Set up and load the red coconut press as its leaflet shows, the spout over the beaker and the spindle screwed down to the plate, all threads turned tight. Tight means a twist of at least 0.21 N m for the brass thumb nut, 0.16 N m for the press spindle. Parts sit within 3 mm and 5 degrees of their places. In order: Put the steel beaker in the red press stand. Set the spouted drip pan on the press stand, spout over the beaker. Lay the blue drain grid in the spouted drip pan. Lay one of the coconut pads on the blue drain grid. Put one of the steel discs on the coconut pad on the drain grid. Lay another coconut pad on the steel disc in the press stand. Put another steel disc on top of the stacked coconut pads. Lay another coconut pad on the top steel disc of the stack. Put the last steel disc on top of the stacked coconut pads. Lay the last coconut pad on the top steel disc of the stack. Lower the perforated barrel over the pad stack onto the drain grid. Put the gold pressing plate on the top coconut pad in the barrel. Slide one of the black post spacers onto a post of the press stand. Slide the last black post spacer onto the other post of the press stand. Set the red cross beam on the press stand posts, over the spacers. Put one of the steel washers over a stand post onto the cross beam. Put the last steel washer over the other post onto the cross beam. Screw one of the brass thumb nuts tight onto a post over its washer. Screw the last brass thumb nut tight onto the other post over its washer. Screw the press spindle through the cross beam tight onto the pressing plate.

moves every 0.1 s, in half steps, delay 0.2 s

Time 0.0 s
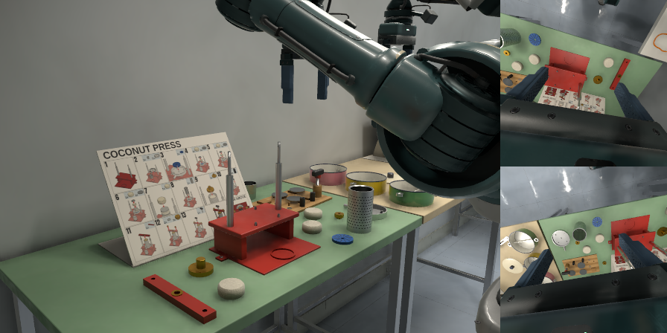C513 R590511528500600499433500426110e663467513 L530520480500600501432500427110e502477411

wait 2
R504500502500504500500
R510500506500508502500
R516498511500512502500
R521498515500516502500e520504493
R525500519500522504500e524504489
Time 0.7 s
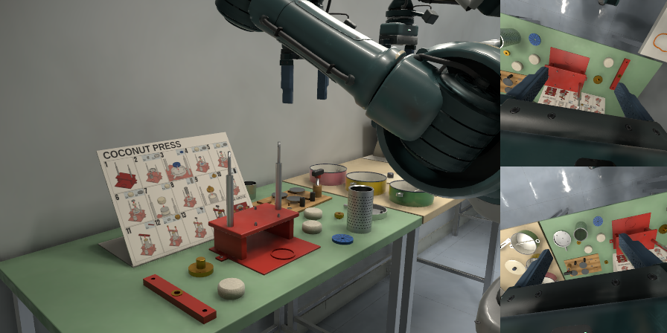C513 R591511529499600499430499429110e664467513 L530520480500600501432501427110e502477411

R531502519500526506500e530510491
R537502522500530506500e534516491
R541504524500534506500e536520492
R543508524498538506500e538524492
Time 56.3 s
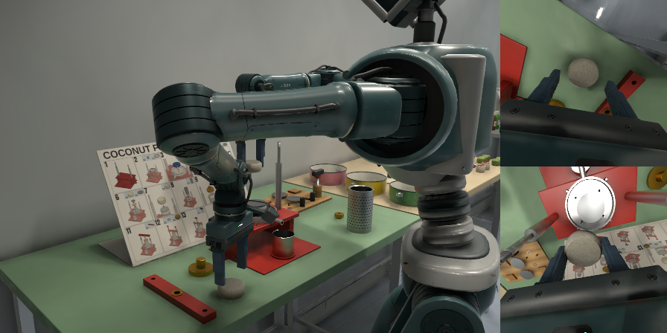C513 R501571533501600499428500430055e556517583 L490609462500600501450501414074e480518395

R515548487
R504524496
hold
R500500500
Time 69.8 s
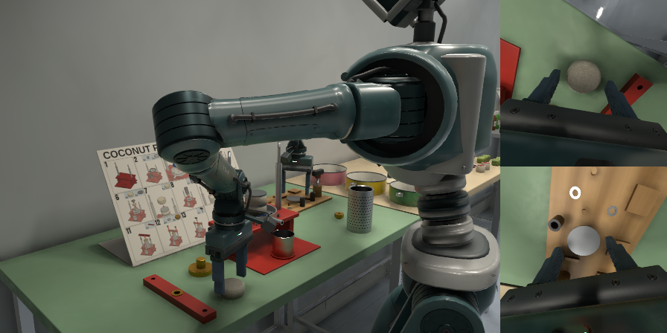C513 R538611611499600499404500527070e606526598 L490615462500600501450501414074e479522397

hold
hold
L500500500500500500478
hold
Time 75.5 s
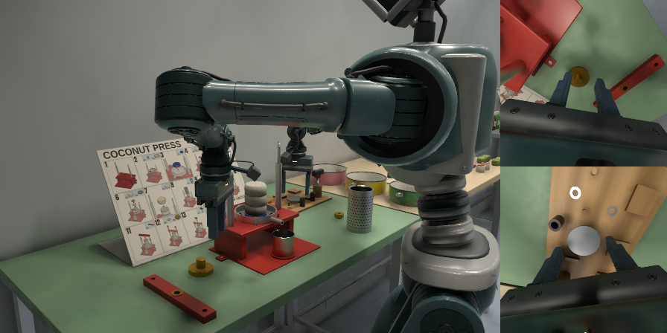C513 R538611611499600499404500527070e606526598 L480596483500600501473501404038e477515412

L485524515
hold
L498500502
hold
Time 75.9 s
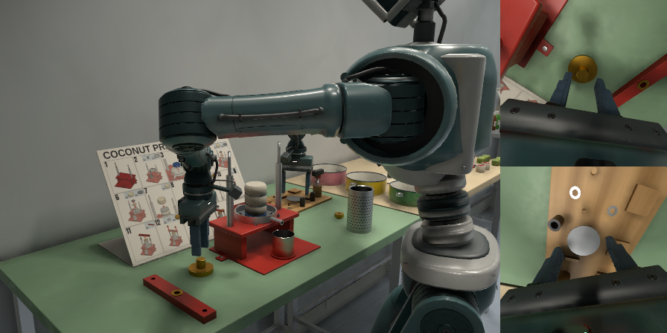C513 R538611611499600499404500527070e606526598 L471606487500600500473501404038e477521417

hold
R500510500
R500522500
R500526498
R500524498
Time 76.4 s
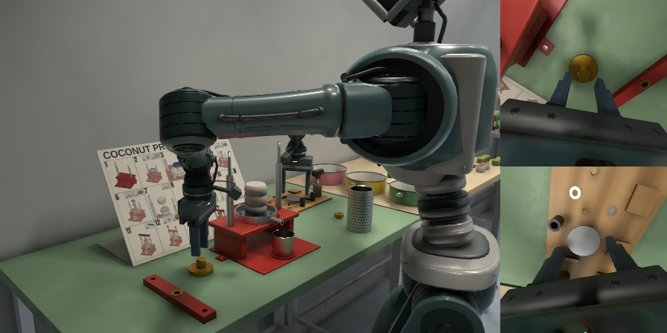C513 R538611611499600499404500527070e606526598 L471606487500600501473501404038e477521418

R500516500
hold
hold
R500500500500500500482
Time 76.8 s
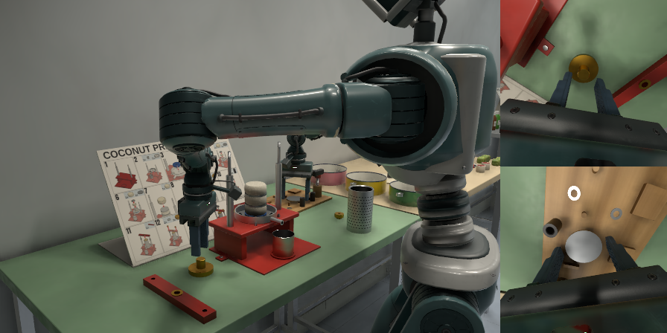C513 R538616611499600499404500527070e605528598 L471606487500600501473501404038e477521418

hold
hold
hold
hold
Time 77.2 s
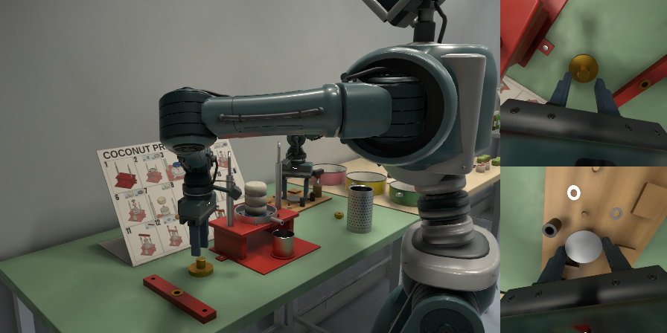C513 R538616611499600499404500527057e605528598 L471606487500600501473501404038e477521418

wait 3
R496484494e498488502
R489464488500496500500
R473436471500486500500
R462418452500476500500
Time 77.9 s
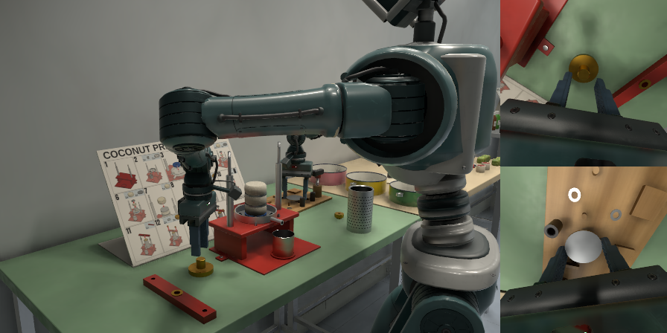C513 R538614610499600499403500526056e604527598 L471606487500600501473501404038e477521418

R453408436500460500500
R449410428500446500500
R447414420500438500500
R448420414500434498500
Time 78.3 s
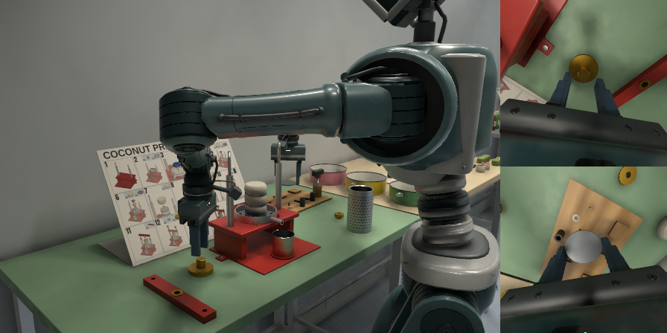C513 R529597599499600499400499503056e603523598 L471606487500600501473501404038e477521418

R446426406500432498500
R448434402500436500500e434476493
R450442396498442500500 Le500496500
R453450392498450500500
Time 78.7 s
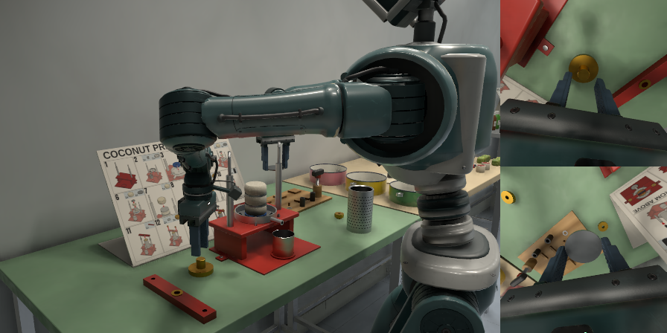C513 R518580580500600499410500456056e593520598 L471606487500600501473501404038e477521418

R455460386500468500500
R459468382500484500500
R465480378
R473490377
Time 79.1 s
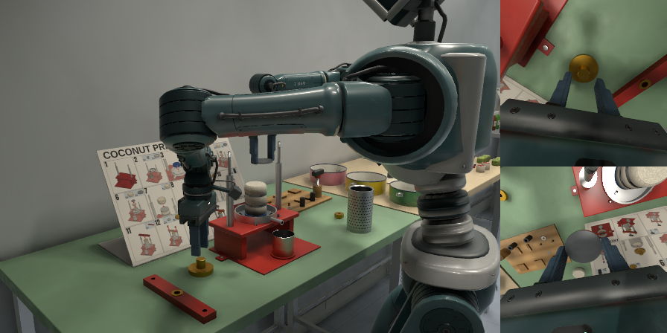C513 R508570556500600499428500430056e576515594 L471606487500600501473501404038e477521418

R485506381
R494520396
R501528432e465506475
R501530468 Le500498498
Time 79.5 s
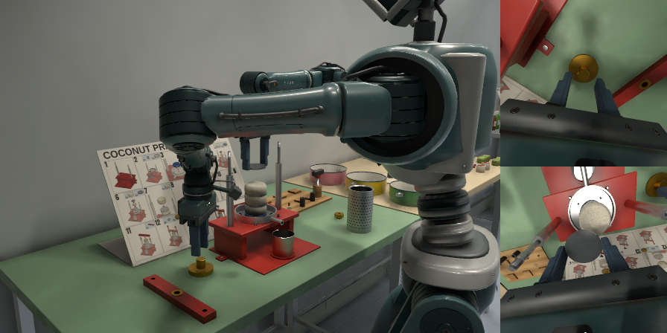C513 R504569531501600499429500429056e558514585 L471606487500600501473501404038e477521418

R500518492
L500500500
hold
hold
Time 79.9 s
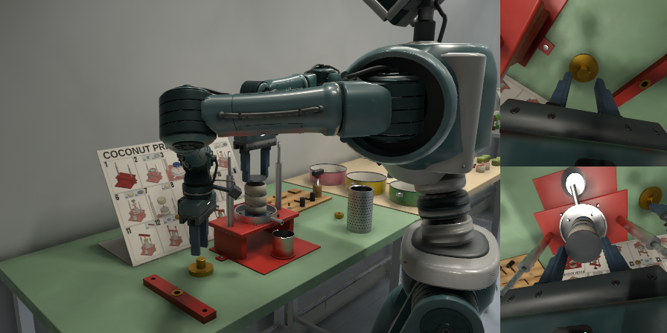C513 R504574524501600499429500430056e553515581 L471606487500600501473501404038e477521418

R500506500
R500512500500500502500
R500516500
R500514502
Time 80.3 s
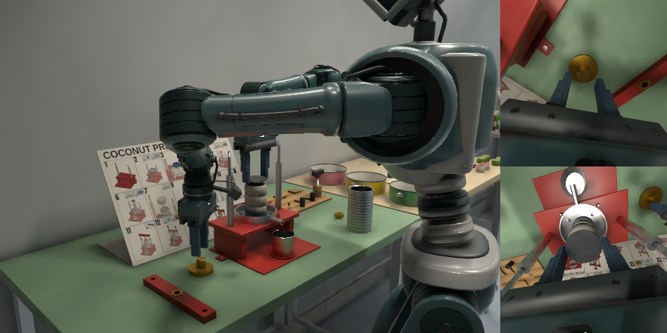C513 R504575524501600499429500430056e553516581 L471607487500600501473501404038e477521418

hold
R500502500
hold
hold
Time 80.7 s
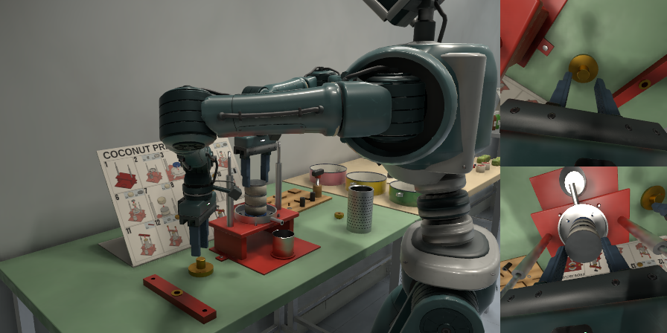C513 R504577524500600499429499430056e553517581 L471606487500600501473501404038e477521418

R500500500500500500510
hold
hold
hold
R498492502
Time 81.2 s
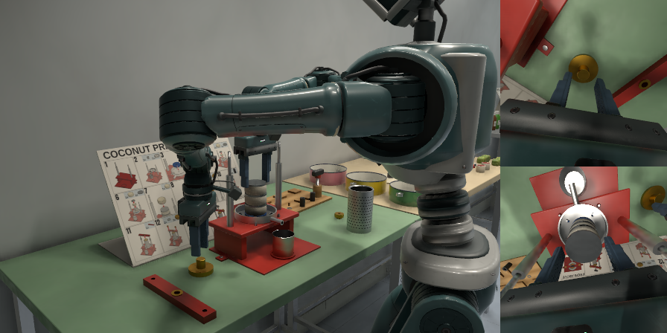C513 R504577524500600499429499430066e553517581 L471607487500600501473501404038e477521418

R496478504
R489468526500506498500
R481466559498516498500
R484474587494536496500
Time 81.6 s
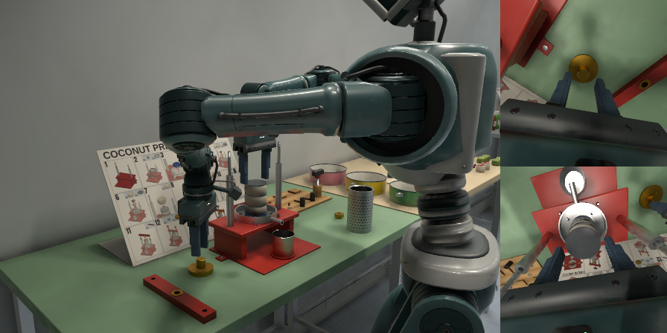C513 R503574525500600499429499430066e553516581 L471607487500600501473501404038e477521418

R500488602490558494500
R510502603488572493503
R512510595486578495500
R512516587486580497500
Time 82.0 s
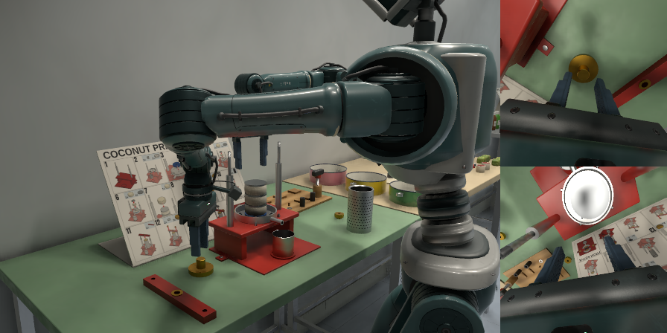C513 R501570544503600493410499456067e561515587 L471607487500600501473501404038e477521418

R511520581484580499500
R507522578484580501500
R505522576486578503500
R501524574488578505500
